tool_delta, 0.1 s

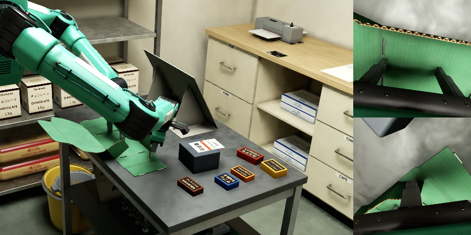R -34 879 1616, -18 94 30, -7 29 -96, 0. L -193 908 1764, 0 100 0, 55 0 -84, 100. Base. Camera 1763, 3 42 91, 100 -6 0

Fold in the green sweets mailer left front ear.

R472498508500499481500 L498498515500499500501 B500500500
